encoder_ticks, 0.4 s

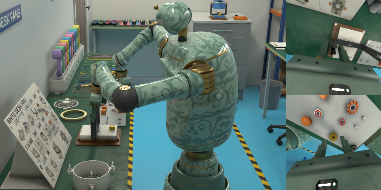R joints 31 100 -44 134 102 -78 -153, 318 -403 46, 0 0 -100, 58 -81 0, 44. L joints 95 22 -84 105 112 -112 110, 493 41 124, 17 -3 -98, -16 -99 0, 34. Torso joints 247. Base. Camera 577 1683 807, -17 -93 -33, -98 17 1
2399,3185,1547,3571,3203,1163,308,44,3132,2293,1090,3244,3319,774,3296,34,247,0,0,2048

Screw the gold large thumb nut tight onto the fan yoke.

2380,3148,1524,3553,3144,1179,317,44,3217,2317,1114,3253,3448,725,3311,34,245,0,0,2048
